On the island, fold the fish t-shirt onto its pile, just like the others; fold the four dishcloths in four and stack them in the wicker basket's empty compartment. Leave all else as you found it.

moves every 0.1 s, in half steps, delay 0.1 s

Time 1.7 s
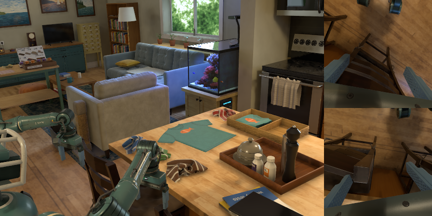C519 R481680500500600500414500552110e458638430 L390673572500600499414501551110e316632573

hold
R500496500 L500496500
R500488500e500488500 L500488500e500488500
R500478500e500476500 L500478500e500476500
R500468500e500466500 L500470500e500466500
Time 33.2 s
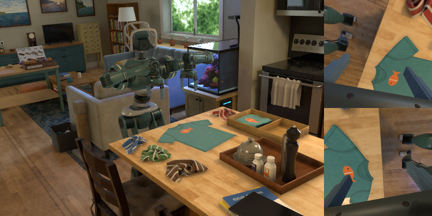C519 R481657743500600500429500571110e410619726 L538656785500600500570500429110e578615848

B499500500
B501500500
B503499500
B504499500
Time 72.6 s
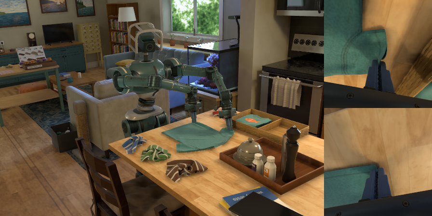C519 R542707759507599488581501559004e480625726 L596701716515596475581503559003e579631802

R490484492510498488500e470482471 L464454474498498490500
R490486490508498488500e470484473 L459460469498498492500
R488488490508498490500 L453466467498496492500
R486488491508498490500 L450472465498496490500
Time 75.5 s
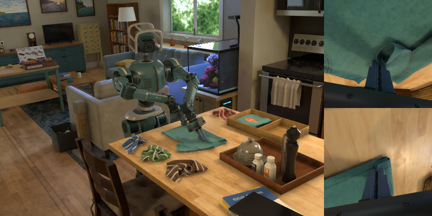C519 R528707749547586520566451557003e442631702 L555706686545585472573482566003e542637772

hold
hold
hold
R498500498500498500515 L498500498500500500515
R493500497 L495500497
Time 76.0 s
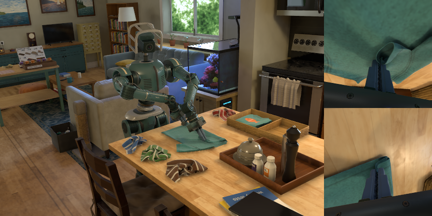C519 R528707749547586520566451557003e442631702 L555706686545585472573482566003e542637772

R495500497
hold
hold
hold
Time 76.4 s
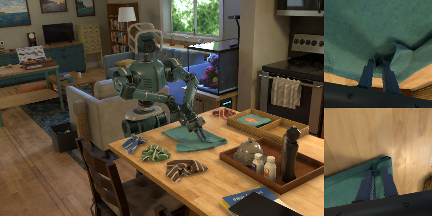C519 R527707748547586520565451557018e442631702 L555706686545585472573482566018e541638772

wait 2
R495492497 L496492499
R491484494498502502500 L493482497
R488480492 L493478495498502502500
R488480492498500502500 L495480495
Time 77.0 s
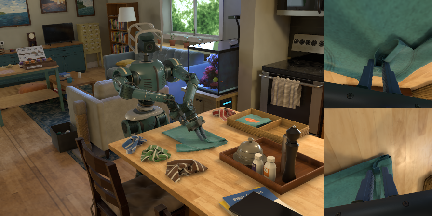C519 R526704748547586519566452557018e440629702 L553703685545585472573483566018e541636772

R488482492 L497482494498502502500
R486480489497500505500 L495478497498502502500
R469472476494502509500 L496470509499502504500
R452464463488502513500e463454499 L496464519498502509500e538458517
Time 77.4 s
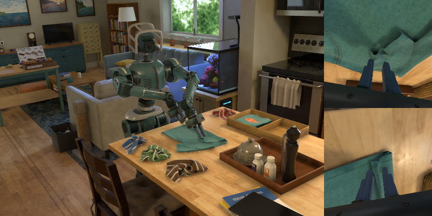C519 R523700745544588517568455558018e435625701 L552699685543585470575485565018e544632773

R444460456487502515500 L494460524498504509500
R444460454487504517500 L495460525500504508500
R444460456487504517500 L497462525500504510500
R444460454485504517500 L497460525500504510500
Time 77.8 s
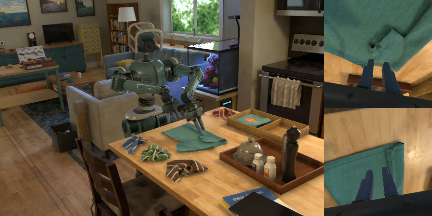C519 R511691735534594507574468560018e426615702 L551690690536588468577491563018e553623778

R444460454485504517500e457464508 L497460525500504508500
R444458454487502515500e458464512 L494460524498504509500
R444458456487502517500 L494460524498504511500
R449462459487504515500 L496464523500504508500e523474524
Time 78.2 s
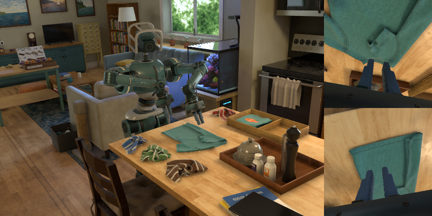C519 R498682725523597496578484561018e416608704 L550681696529590466580498561018e560617784

R468478474492502510500 L499478515501504504500e511482514
hold
R500500498
hold
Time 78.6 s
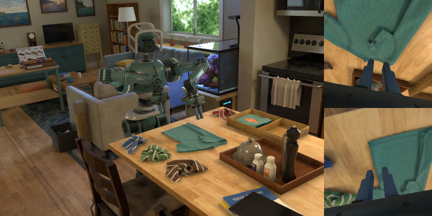C519 R493678720517598492579491560018e413607705 L550677698525590466581500559018e562615786

R503500495500500500514 L499502504500500502512
R510502466498502500500 L486502521503500504500
R516504434496502501500 L473504538507502505500
R519504419496500503500 L466504545507502505500
